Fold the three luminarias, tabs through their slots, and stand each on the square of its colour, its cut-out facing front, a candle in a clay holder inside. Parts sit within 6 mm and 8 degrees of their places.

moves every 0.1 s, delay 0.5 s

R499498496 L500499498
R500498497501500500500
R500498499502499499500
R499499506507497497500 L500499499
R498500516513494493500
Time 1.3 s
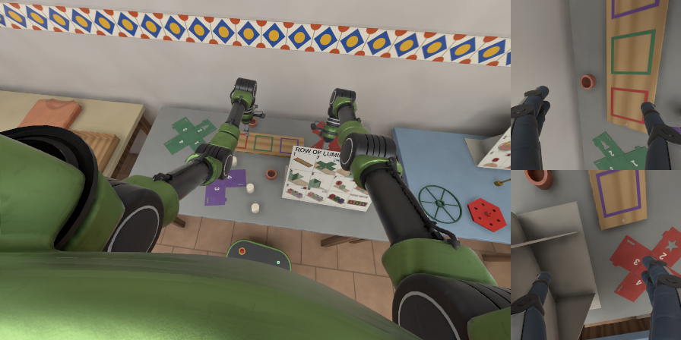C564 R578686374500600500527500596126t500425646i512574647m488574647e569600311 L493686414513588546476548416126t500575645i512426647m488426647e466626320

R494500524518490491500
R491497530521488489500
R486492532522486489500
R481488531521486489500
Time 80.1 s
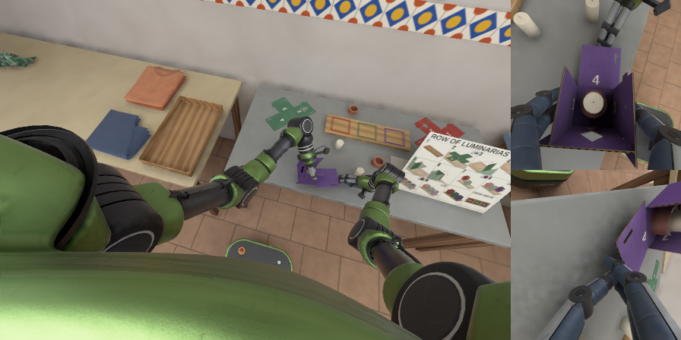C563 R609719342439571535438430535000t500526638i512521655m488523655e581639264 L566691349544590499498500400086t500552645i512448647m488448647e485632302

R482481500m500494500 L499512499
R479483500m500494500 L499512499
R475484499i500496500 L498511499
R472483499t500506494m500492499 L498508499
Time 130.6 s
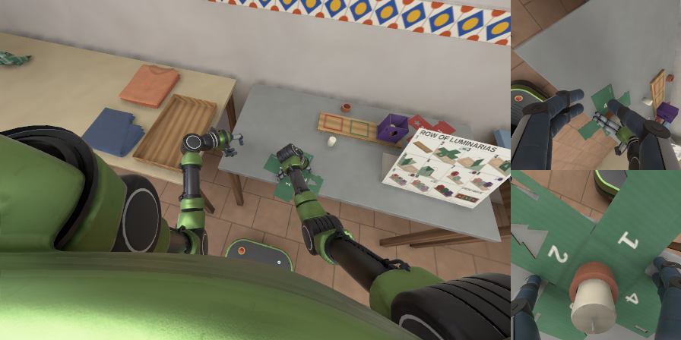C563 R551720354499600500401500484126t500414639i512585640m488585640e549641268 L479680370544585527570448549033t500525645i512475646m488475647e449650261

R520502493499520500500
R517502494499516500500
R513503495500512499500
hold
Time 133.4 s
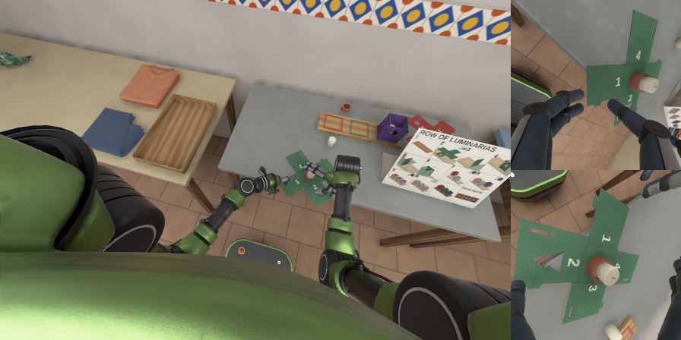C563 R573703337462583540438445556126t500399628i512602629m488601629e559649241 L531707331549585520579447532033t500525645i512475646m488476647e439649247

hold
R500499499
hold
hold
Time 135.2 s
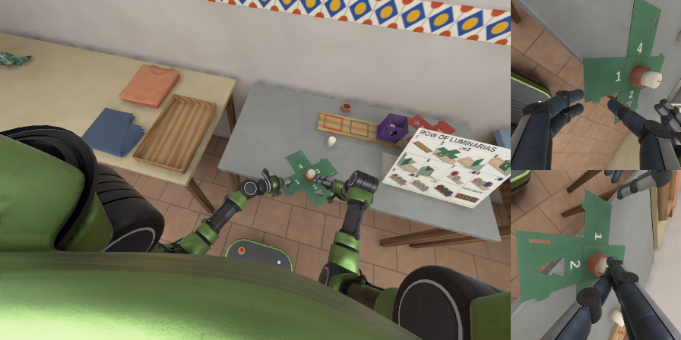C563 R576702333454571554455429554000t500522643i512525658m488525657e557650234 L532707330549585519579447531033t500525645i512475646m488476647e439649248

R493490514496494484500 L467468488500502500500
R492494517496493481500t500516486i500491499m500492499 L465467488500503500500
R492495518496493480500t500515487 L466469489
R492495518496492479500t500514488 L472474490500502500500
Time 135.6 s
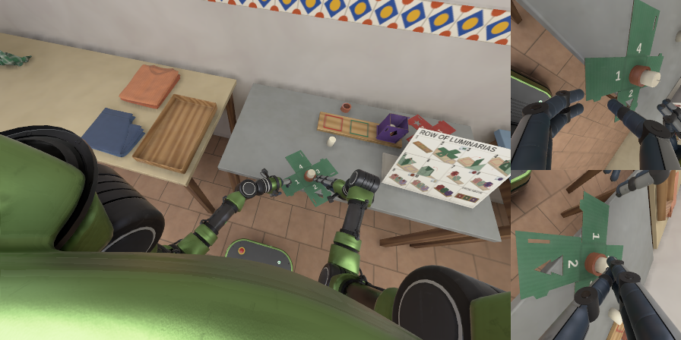C563 R575699334455572553453430554000t500521643i512525658m488525658e557650235 L530705329549585519579447531033t500525645i512475646m488476647e437648244

R492495518496493479500t500516486i500492499m500491499 L479480492
R492496518495493479500t500514487 L486487495
R492496519495493479500 L493493497500501500500
R492496519495492480500
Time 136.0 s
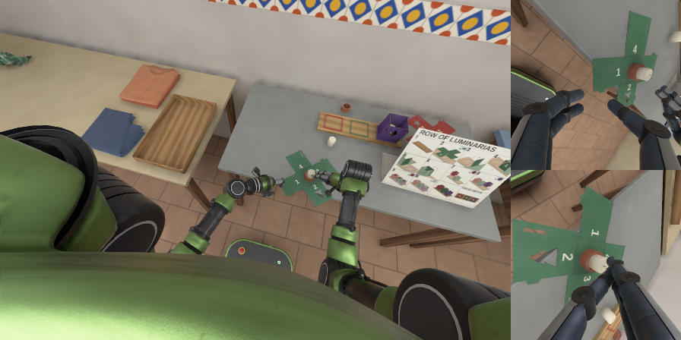C563 R574696338464580548440441554000t500522642i512525658m488525658e558650239 L521695326550585518580447529033t500525645i512475646m488476647e435646237

R492495520496492480500
R493495519496492480500t500514487m500492500
R494495518496493481500
R496496516497494484500m500493500
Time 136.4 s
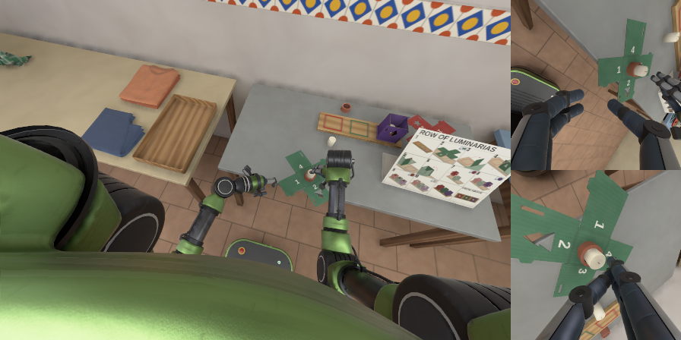C563 R572695345483590540421464550000t500522641i512524658m488524658e557649248 L512688323550585518580447528033t500525645i512475646m488476647e436644229

R497497513498496488500t500514487
R499498508499497492500m500492499
R499498504m500490499
Ri500494500m500490499
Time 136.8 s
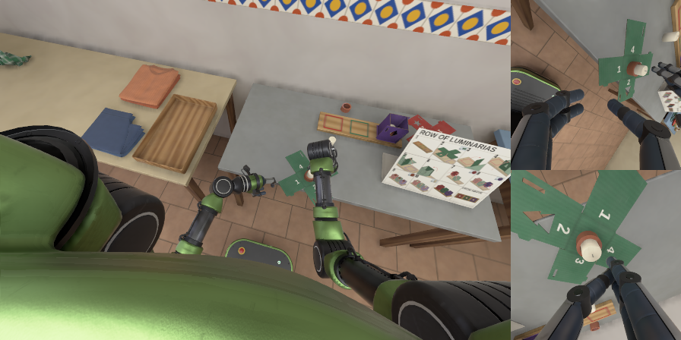C563 R570694351499594534412483544000t500522641i512524658m488524658e555647253 L512687323550585517580447527033t500525645i512475646m488476647e436644229

R500499499500500500500t500515488m500490499
Ri500495500
Rt500514488
Ri500492499m500495499
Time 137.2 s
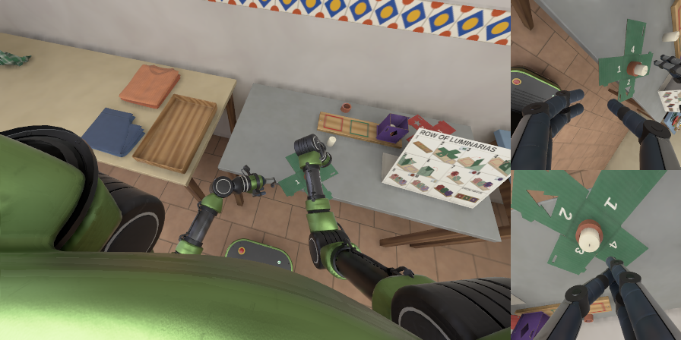C563 R569693356513594532408499539000t500521641i512523657m488525658e553645259 L512687323550585517580447527033t500525645i512475646m488476647e436644229

Rt500501497i500501500m500504500
Rt500475508i500518499m500519499
Rt500443511i500541494m500544493
Rt500414504i500552489m500550490
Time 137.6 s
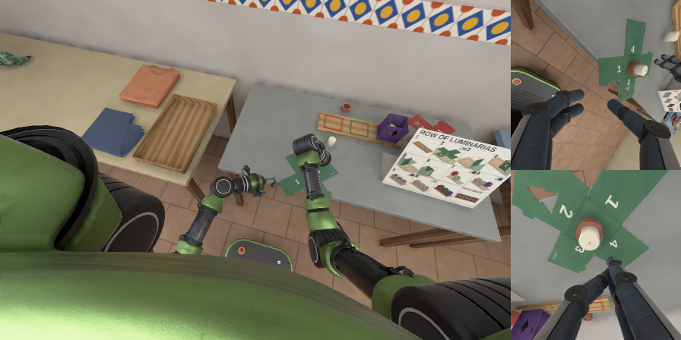C563 R569693356514594531408500539000t500520641i512524658m488523658e553645259 L512687323550585517580447527033t500525645i512475646m488476647e436644229

Rt500424495i500539490m500541489
Rm500522492
Rt500480493i500514494m500515493
Rt500494498i500512494m500512494
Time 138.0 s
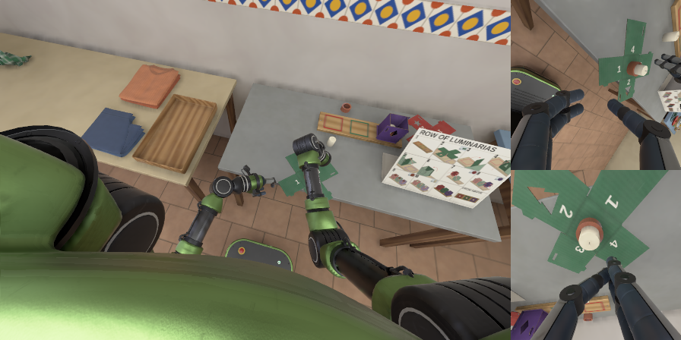C563 R569693356514594531408500539003t500509645i512528658m488528658e553645259 L512687323550585517580447527033t500525645i512475646m488476647e436644229

R500500499t500504500i500504497m500503497
R500504496t500514501i500494498m500492498
R499508492t500514501i500491498m500490498
R499511489t500513501
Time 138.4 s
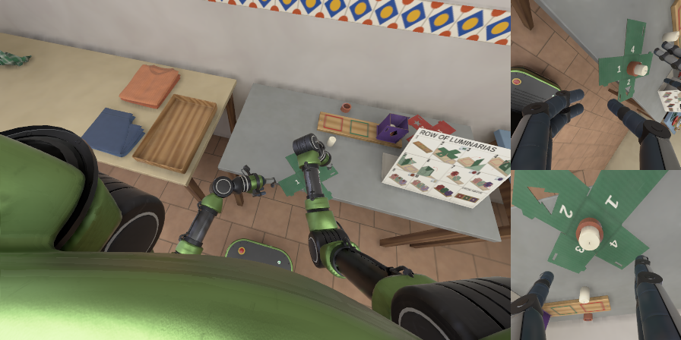C563 R569693356514594531408500539126t500424644i512567651m488569651e553645259 L512687323550585517580447527033t500525645i512475646m488476647e436644229

R499511488t500512500i500496498m500495498
R499511489t500512500i500493499m500492499
R499511490t500512500i500491499m500490499
R499508493t500505500i500491499m500489500
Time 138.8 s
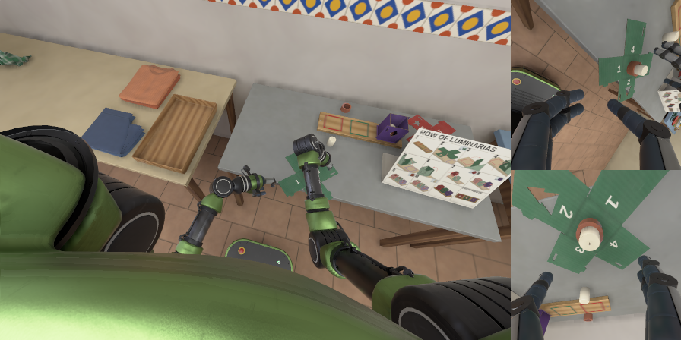C563 R569694356514594531408500539117t500432645i512566650m488566649e553645259 L512687323550585517580447527033t500525645i512475646m488476647e436644229

Rt500505500i500490499m500495500
Rt500502500i500496500m500495500
Ri500495500m500496500
Rt500504500i500498500m500497500
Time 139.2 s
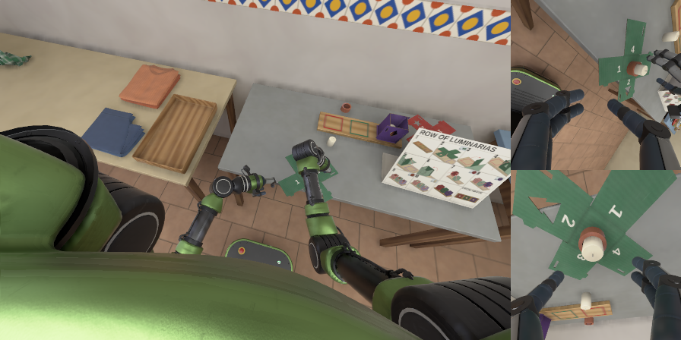C563 R569698352514594532408500539094t500447645i512558647m488557647e553646256 L512687323550585517580447527033t500525645i512475646m488476647e436644229

Rt500501500i500497500m500498500
hold
R500500499i500499500m500499500
R500506499t500499500
R500513499
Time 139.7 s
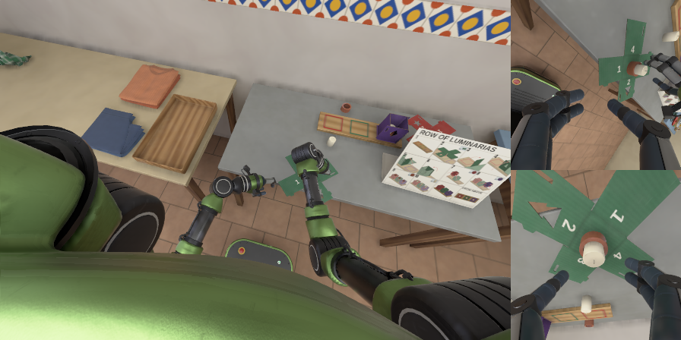C563 R569699351514594531408500539078t500452645i512548647m488548647e553647254 L512687323550585517580447527033t500525645i512475646m488476647e436644229

R500521499
R500526498
R500528499
R500528499t500504500i500496500m500496500
R500525499t500512500i500488500m500488500
R500520499t500512500i500488500m500488500
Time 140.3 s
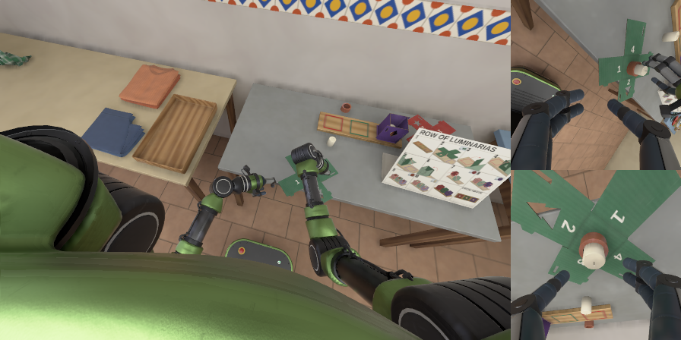C563 R569701351514594531408500539076t500453645i512546647m488547647e553647254 L512687323550585517580447527033t500525645i512475646m488476647e436644229

R500512498t500512500i500488500m500488500
Rt500501500i500499500m500499500
Rt500503500i500499500m500499500
R500501499t500505498i500497499m500498499
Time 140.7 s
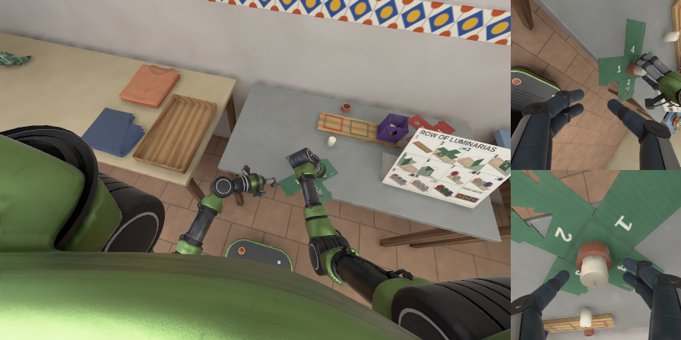C563 R569710351514594531408500539075t500454645i512546647m488546647e553647255 L512687323550585517580447527033t500525645i512475646m488476647e436644229

Rt500511498i500491499m500492499
Rm500492499
Rt500509499i500492499m500492499
Rt500509499
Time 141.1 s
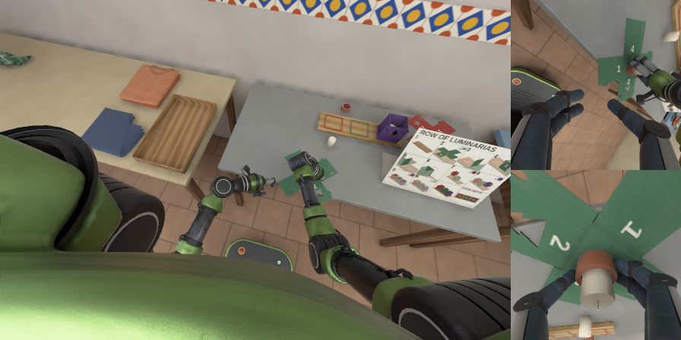C563 R569716351514594532408500539052t500465646i512534647m488535647e553646256 L512687323550585517580447527033t500525645i512475646m488476647e436644229

hold
R500499499
R499496500
R499494500
R497494501
R495497501t500507498i500494499m500494499
R495501501t500502500i500498500m500498500
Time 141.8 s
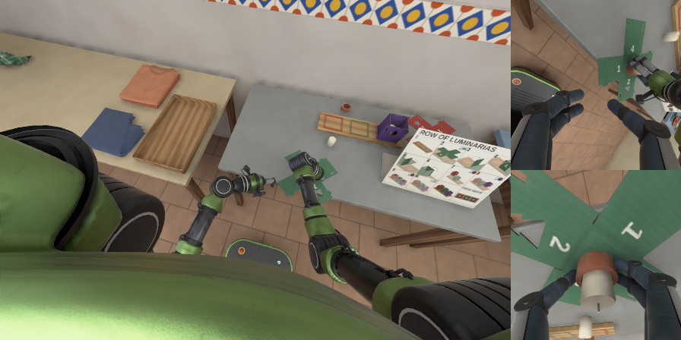C563 R569716351514594531408500539048t500467645i512533646m488533646e553646256 L512687323550585517580447527033t500525645i512475646m488476647e436644229

R497504500t500499500i500501500m500501500
Rt500498500i500502500m500502500
Rt500497500i500504500m500504500
Rt500496500i500505500m500504500
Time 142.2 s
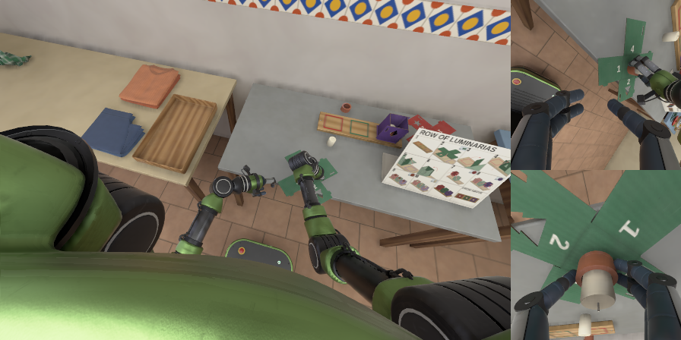C563 R568715351514594531408500539048t500467645i512533646m488533646e553646256 L512687323550585517580447527033t500525645i512475646m488476647e436644229

Rt500488500i500511500m500511500
R500500499m500509500
hold
hold
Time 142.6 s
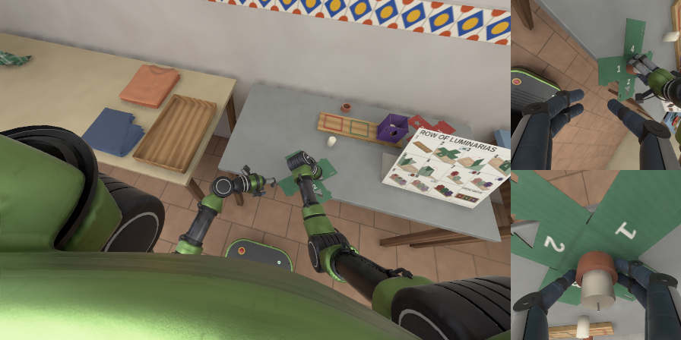C563 R567716352514594531408500539052t500465645i512534647m488535647e552646257 L512687323550585517580447527033t500525645i512475646m488476647e436644229

hold
Rm500501500
hold
hold
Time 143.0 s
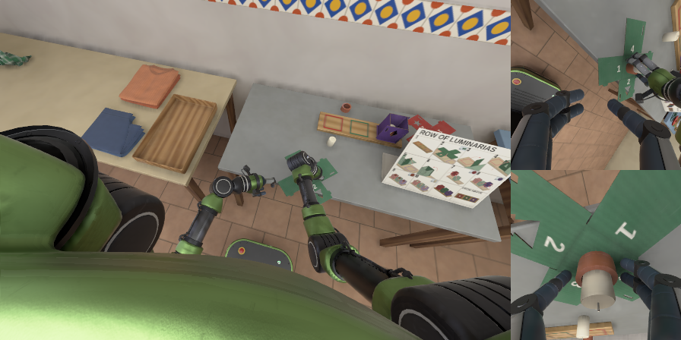C563 R567716352514594531408500539073t500454645i512545647m488545647e552646257 L512687323550585517580447527033t500525645i512475646m488476647e436644229

R500492499 L504504500
R500483499 L510509501500499500500
R500472499 L518517503500498500500
R500466499500501502500 L524523504500497500500
R500469498501502506500 L530530507501497500500
R500476496503503511500 L533534508500497500500
R501487493504505515500 L533532510500497500500
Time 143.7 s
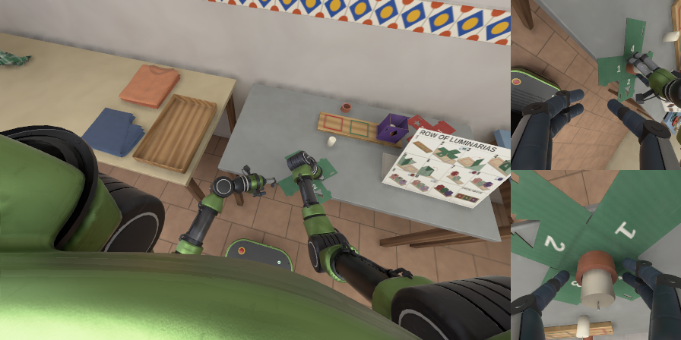C563 R567714352514594531408500539075t500453645i512545647m488546647e552646256 L513689323550585517580447527033t500525645i512475646m488476647e436644230

R502493490504506518500 L530527510500497500500
R504497487504507519500 L523520508
R505498485505508520500 L517515506500498500500
R505499483505508520500 L510508503
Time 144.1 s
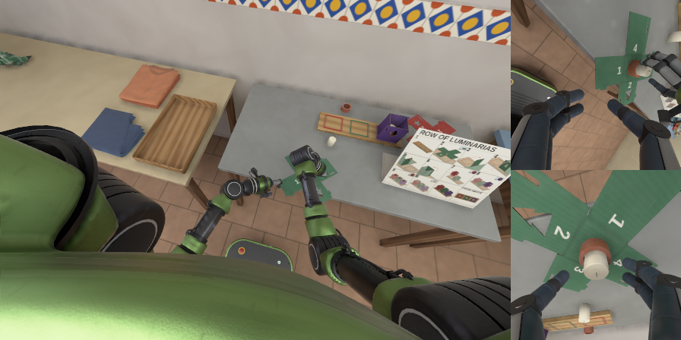C563 R567704351509594533409495541075t500453645i512545647m488546647e553647254 L523698325550585519579447530033t500525645i512475646m488476647e435646238

R505498483505508520500
R505497482505508520500
R507496482505507520500
R509498481505507520500
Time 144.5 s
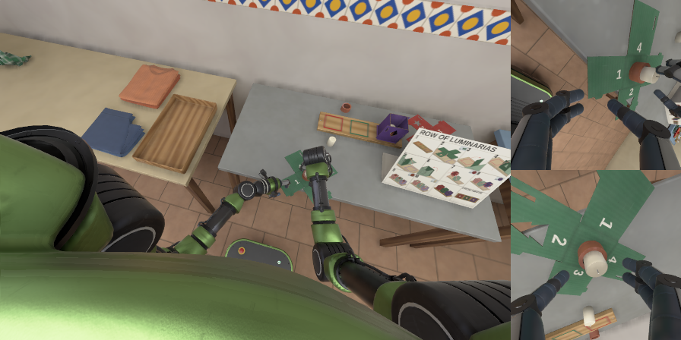C563 R567702348494593536414476546075t500453645i512546647m488546647e555648250 L530706328549585520579447532033t500525645i512475646m488476647e437648244

R512500480505506520500
R513501481504505519500
R513501483503504517500
R511501486502503513500
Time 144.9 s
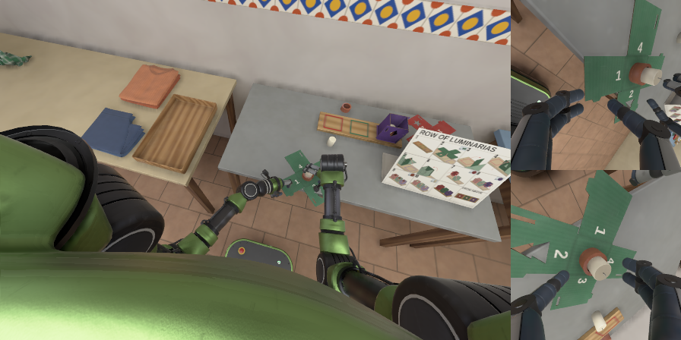C563 R569701342474586544429452552075t500453645i512546647m488546647e557649241 L532707329549585520578447533033t500525645i512475646m488476647e438649247

R508501489502502510500
hold
R502500497
hold
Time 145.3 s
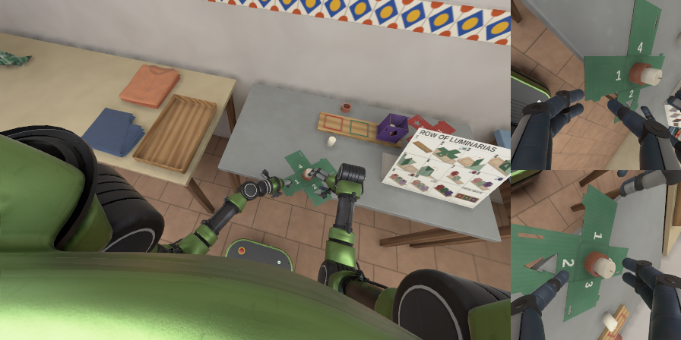C563 R573701336459576551446435553075t500453645i512546647m488546647e557650236 L532707329549585520578447533033t500525645i512475646m488476647e438649247

hold
hold
hold
hold
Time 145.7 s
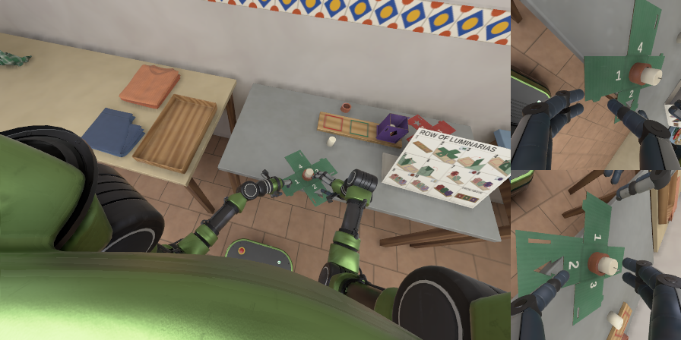C563 R574702334453571553452429553075t500453645i512546647m488546647e557650235 L532707329549585520578447533033t500525645i512475646m488476647e438649247

Rt500513504i500495503m500495503
Rt500536506i500485507m500483507
Rt500559500i500475508m500475508
Rt500571484i500469506m500469506
Rt500557479i500477503m500477503
Rt500532483
Rt500520486m500490499
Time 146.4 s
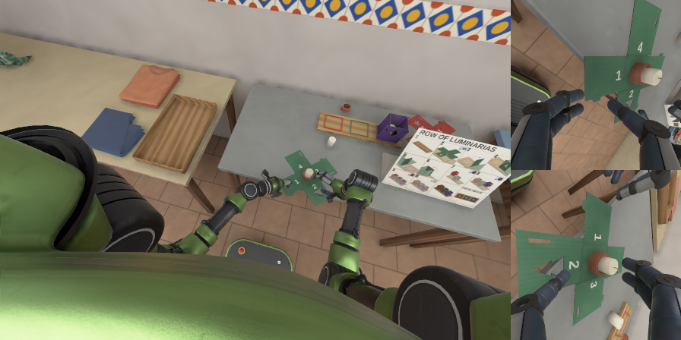C563 R575702334453571553452429553060t500465649i512542650m488542650e557650235 L532707329549585520578447533033t500525645i512475646m488476647e438649247

Rt500516489i500490499m500490499
R500500499t500516488i500491499m500491499
R500506499t500515488
R500513499m500491499
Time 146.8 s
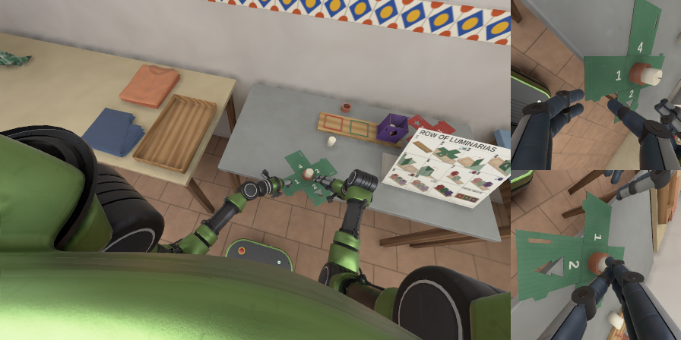C563 R575702334453571553452429553000t500522643i512524657m488524657e557650235 L532707329549585520578447533033t500525645i512475646m488476647e438649247

R500523499t500516487
R500530499500501500500t500517486
R501533499t500517485i500491499
R501532499t500516486 L499501500
R501528499t500518484m500492499 L499508501
R500523499t500514487 L500517503
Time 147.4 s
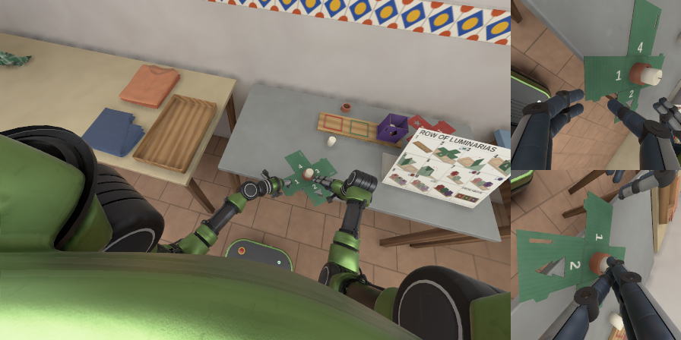C563 R575704334453571553452429553000t500522643i512525658m488525658e557650235 L532707329549585520578447533033t500525645i512475646m488476647e438649247

R500519500 L501527506
R500515500t500515486i500492500m500491500 L502533508
R500510499 L506529510
L511521510
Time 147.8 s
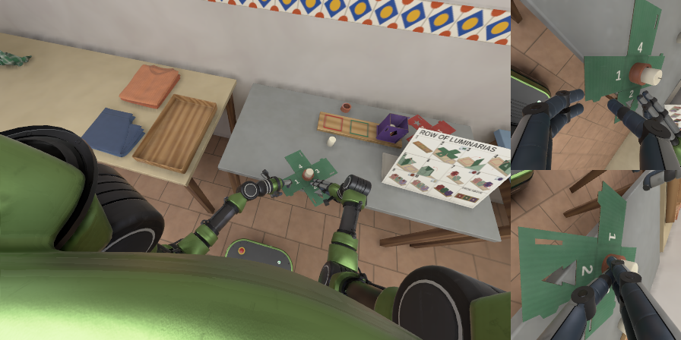C563 R575714334453571553453429553000t500523642i512525658m488525658e558650236 L532707329549585520578447533033t500525645i512475646m488476647e438649247

Ri500489499m500490499 L517510511
Ri500486499 L520502511
R498503500i500484498m500487499 L517491509499500503500t500496499i500503499m500503499
Rt500514488i500482498m500483498 L511480506497499507500t500497500i500503500m500503500
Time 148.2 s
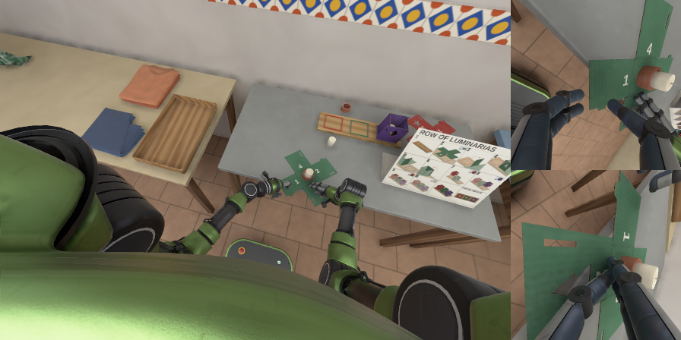C563 R575721334453571553453429553000t500523641i512525658m488525658e559650237 L533715331549585520578447533033t500525645i512475646m488476647e441649250

Ri500479497m500481498 L507472504496499510500t500494498i500504499m500504499
Rt500513488i500478497m500479497 L507469503495498512500t500487496i500510498m500510498
Ri500476496m500477497 L509470505494497514500t500480492i500516495m500516495
Rt500514488i500474495m500475495 L512471507494497514500t500481491i500516494m500517494
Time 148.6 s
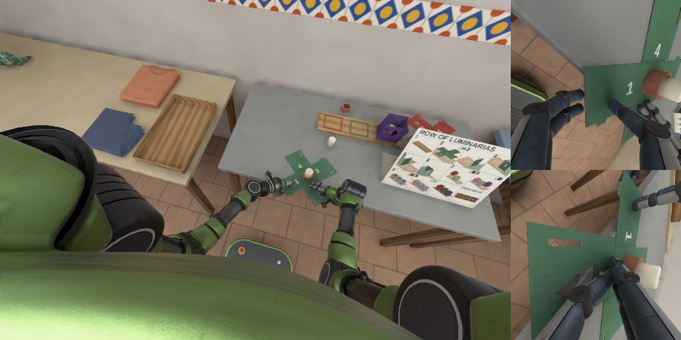C563 R576722334453570554453429552000t500524640i512528658m488528658e559650237 L538720336549585520578447533033t500525645i512475646m488476647e447650257

Rt500514489i500473493m500474494 L515473510494497514500t500490495i500510496m500510496
Ri500472492m500474493 L517475511493497514500t500496500i500506499m500506499
Rt500514488i500470492m500469491 L520477512493497514500t500497501
Rt500513488i500469491m500466490 L522479513493497514500t500494499i500507499m500506499
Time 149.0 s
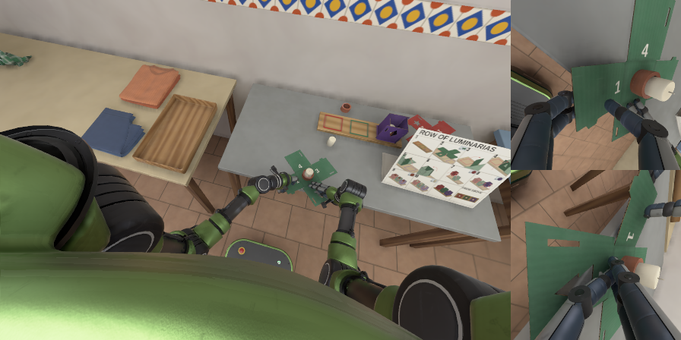C563 R576722334453570554453428552000t500523640i512526658m488526658e559650237 L541712337539591517583458536017t500516643i512481645m488482645e449650260

Ri500466490m500465489 L524483514494497514500t500492497i500507498m500507498
Rt500512488i500465490m500464489 L525485514494497514500t500492497
Ri500465489m500463488 L523489513494498512500t500496499i500504499m500504499
Ri500464489m500462487 L519491511495499509500t500499501i500502500m500502500
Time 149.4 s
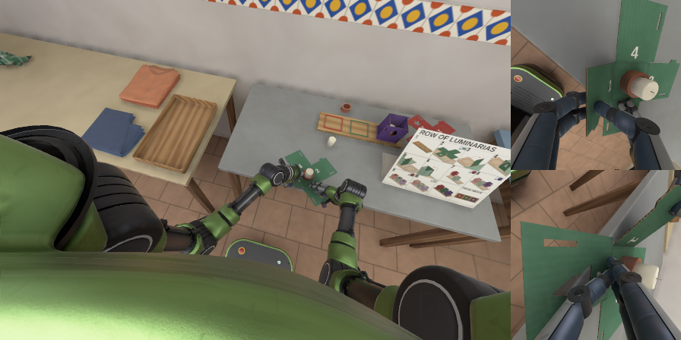C563 R575721335453570554453428552000t500523640i512523657m488523657e559650237 L546703340523597510588475541000t500506639i512490643m488491643e458650268

Rt500513487i500464489m500461487 L511494506497499505500t500501502i500500501m500501500
Ri500463488m500460487 L504497502t500502502i500499501m500501500
Ri500462488m500460486 L500499499500500501500m500500501
Rt500514487i500461488m500460486 Lt500501501
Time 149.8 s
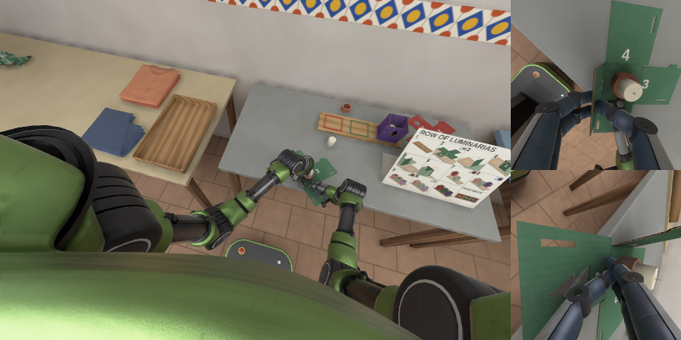C563 R575721335453569554453428551000t500522640i512522657m488521657e559650237 L553699343509600504589490545000t500506641i512491644m488491644e468647276

Rt500514486i500462488m500460487 Lt500499500i500501500m500502500
Ri500463489 Lt500491496i500508497m500509496
Lt500481489i500516493m500517492
Ri500463488m500462488 Lt500478486i500519491m500520490
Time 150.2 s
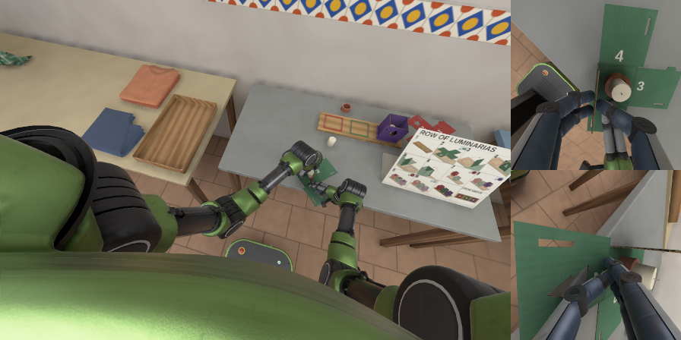C563 R575721335453569554453428551000t500520640i512520657m488519657e559650237 L558697346500600500588500547001t500508643i512490645m488491645e476644282

Ri500462487
Ri500461486m500461487 Li500518491
Ri500460486m500460486
Ri500460485m500460485 L501501500
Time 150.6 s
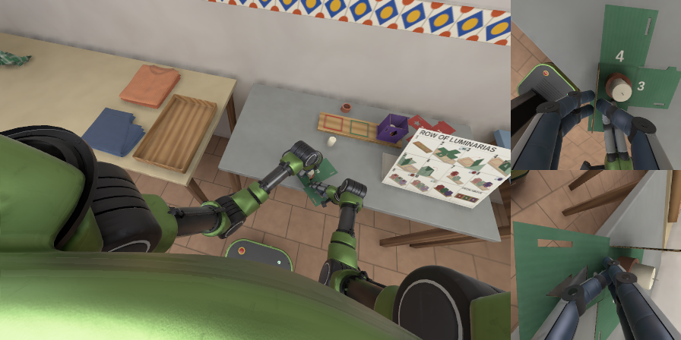C563 R575721335453569555453428551000t500519640i512519657m488518657e559650237 L558697346500600500589500546000t500507644i512491645m488491646e476644282

R501508495t500516487i500460485m500460484 L501503500
R501505496t500517486i500459485m500459484
R501502497i500459484m500459483
R501499498i500458484m500458482 L500503499
R500496499i500459483m500458481 L500503499
R500491499i500478494
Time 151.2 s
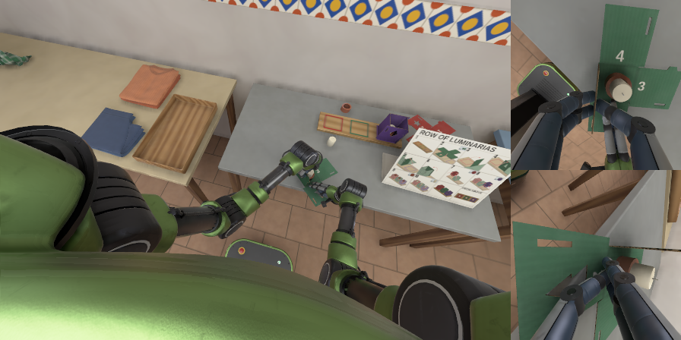C563 R575720335452569555454427551000t500518640i512517657m488517657e559650237 L558697346500600500589500546000t500506642i512493645m488493645e476644282

R501487497t500518485i500496500m500490498
R504488488i500502501m500501501
R509491478t500518486i500503501m500504502
R515496464i500501500m500504501
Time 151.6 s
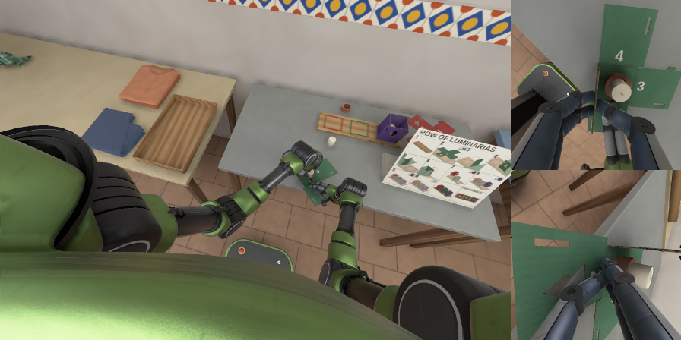C563 R575719335453570554453428552000t500517641i512512656m488511655e559650237 L558697346500600500589500546000t500505642i512493645m488493645e476644282

R520499455t500516488
R523500449m500501500
R524501448t500515489
R521503452m500500499
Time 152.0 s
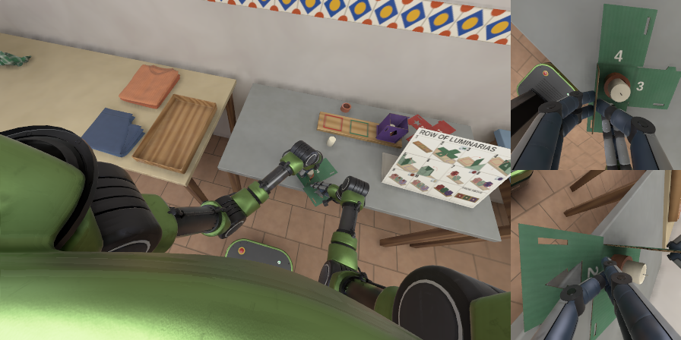C563 R576716332453571553453429553000t500518640i512518657m488513656e557650234 L557697346500600500589500546000t500505642i512493645m488493645e475644282

R517507459m500501499 Lt500480489
R510516471t500514490m500502499
R504523483t500513490m500502500
R500526493i500496499m500501500
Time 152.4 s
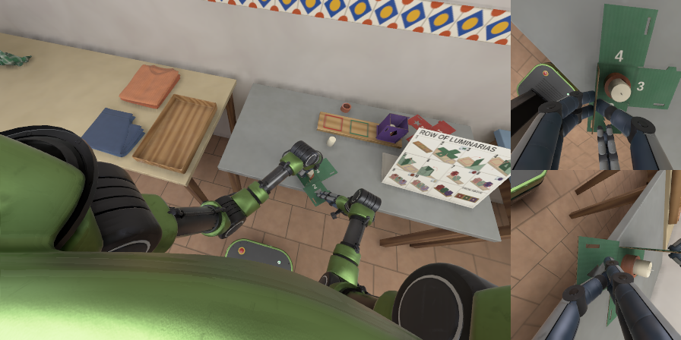C563 R583716319453571553453429553000t500520640i512521658m488516657e554650228 L557697346500600500589500546000t500505642i512493645m488493645e475644282

R498523497t500512491i500495498m500500501
R498515499i500495498
Rm500500501
Rt500511492i500495497m500501501
